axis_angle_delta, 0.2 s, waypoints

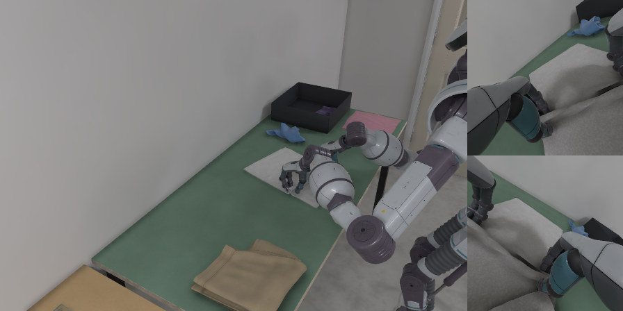R 554 3 843, 1 -1 -100, 97 -25 1, 19, tips 21 34 154, 30 71 155, 6 75 155. L 619 213 842, 2 -1 -100, -98 21 -2, 18, tips 21 -34 153, 30 -72 155, 6 -72 154. Base. Camera 24 1566 1905, 47 -71 -52, -84 -54 -2

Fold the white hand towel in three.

right position: 0.0 0.0 -0.3; rotation: -0.51 0.72 -0.46 0.2; gripper: 0.0; thumb: 0.0 0.6 0.0; index: 0.0 -0.6 0.0; middle: 0.0 -0.6 0.0
left position: 0.1 0.0 -0.3; rotation: -0.44 -0.88 0.19 0.2; gripper: 0.8; thumb: 0.0 -0.5 0.0; index: 0.0 0.5 0.0; middle: 0.0 0.5 0.0
base: 0.0 0.0 0.0
